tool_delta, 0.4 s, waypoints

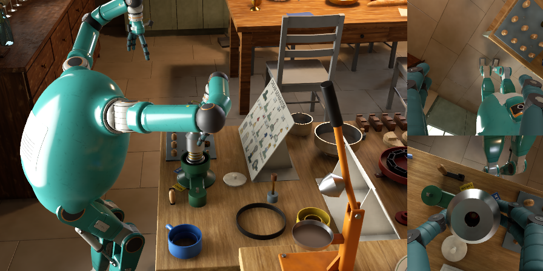R -48 935 1564, -39 91 -17, -42 -1 91, 63, tips 0 -43 145, 12 36 147, -12 37 146. L -299 757 2005, 0 100 0, 58 0 -82, 126, tips 0 75 145, 12 -74 147, -12 -74 147. Base. Camera 1871, -1 51 86, 100 2 0

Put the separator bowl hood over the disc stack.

R483500536500500500485t500521496i500481496m500484497 L500500500 B500500500
